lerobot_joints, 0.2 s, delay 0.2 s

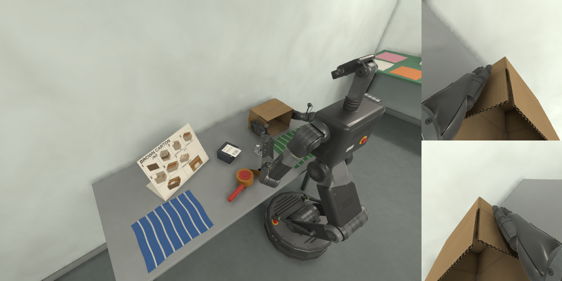R joints 6 41 -30 101 4 -5 129, 501 -166 916, 44 90 -8, 88 -44 -16, 29, tips 53 105 74, 27 143 97, 5 153 102, -18 145 98, -40 123 85. L joints 12 23 -41 100 -24 -19 144, 500 14 914, 44 -90 -8, -88 -44 16, 28, tips 55 -104 75, 27 -143 97, 4 -150 106, -18 -144 98, -40 -123 85. Torso joints 348. Base. Camera -389 914 1876, 67 -33 -67, -50 -86 -8
{"right_j1.pos": 6.2, "right_j2.pos": 41.1, "right_j3.pos": -29.9, "right_j4.pos": 100.8, "right_j5.pos": 3.8, "right_j6.pos": -4.5, "right_j7.pos": 129.1, "right_grip.pos": 30, "right_thumb_x.pos": 53.2, "right_thumb_y.pos": 104.8, "right_thumb_z.pos": 74.2, "right_index_x.pos": 26.8, "right_index_y.pos": 143.3, "right_index_z.pos": 97.0, "right_middle_x.pos": 4.6, "right_middle_y.pos": 153.5, "right_middle_z.pos": 101.9, "right_ring_x.pos": -17.6, "right_ring_y.pos": 145.0, "right_ring_z.pos": 97.5, "right_little_x.pos": -39.9, "right_little_y.pos": 122.9, "right_little_z.pos": 85.3, "left_j1.pos": 12.2, "left_j2.pos": 22.9, "left_j3.pos": -41.1, "left_j4.pos": 100.0, "left_j5.pos": -23.9, "left_j6.pos": -19.4, "left_j7.pos": 143.8, "left_grip.pos": 29, "left_thumb_x.pos": 55.3, "left_thumb_y.pos": -103.9, "left_thumb_z.pos": 74.7, "left_index_x.pos": 26.8, "left_index_y.pos": -143.2, "left_index_z.pos": 97.2, "left_middle_x.pos": 4.1, "left_middle_y.pos": -150.3, "left_middle_z.pos": 106.0, "left_ring_x.pos": -17.7, "left_ring_y.pos": -144.3, "left_ring_z.pos": 97.5, "left_little_x.pos": -40.2, "left_little_y.pos": -122.6, "left_little_z.pos": 85.2, "t1.pos": 348.2, "forward.pos": 0.0, "left.pos": 0.0, "turn_left.pos": 0.0}

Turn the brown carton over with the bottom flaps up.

{"right_j1.pos": 6.2, "right_j2.pos": 38.6, "right_j3.pos": -29.9, "right_j4.pos": 101.2, "right_j5.pos": 3.0, "right_j6.pos": -6.2, "right_j7.pos": 127.9, "right_grip.pos": 31, "right_thumb_x.pos": 55.3, "right_thumb_y.pos": 103.8, "right_thumb_z.pos": 74.2, "right_index_x.pos": 26.7, "right_index_y.pos": 143.2, "right_index_z.pos": 97.1, "right_middle_x.pos": 4.6, "right_middle_y.pos": 152.8, "right_middle_z.pos": 102.4, "right_ring_x.pos": -17.5, "right_ring_y.pos": 145.0, "right_ring_z.pos": 97.6, "right_little_x.pos": -39.8, "right_little_y.pos": 122.8, "right_little_z.pos": 85.4, "left_j1.pos": 11.7, "left_j2.pos": 19.9, "left_j3.pos": -40.8, "left_j4.pos": 99.2, "left_j5.pos": -25.4, "left_j6.pos": -20.1, "left_j7.pos": 143.0, "left_grip.pos": 29, "left_thumb_x.pos": 55.2, "left_thumb_y.pos": -103.9, "left_thumb_z.pos": 74.8, "left_index_x.pos": 26.8, "left_index_y.pos": -143.1, "left_index_z.pos": 97.4, "left_middle_x.pos": 4.1, "left_middle_y.pos": -152.7, "left_middle_z.pos": 101.9, "left_ring_x.pos": -17.7, "left_ring_y.pos": -143.8, "left_ring_z.pos": 98.1, "left_little_x.pos": -40.2, "left_little_y.pos": -122.5, "left_little_z.pos": 85.3, "t1.pos": 348.3, "forward.pos": 0.0, "left.pos": 0.0, "turn_left.pos": 0.0}
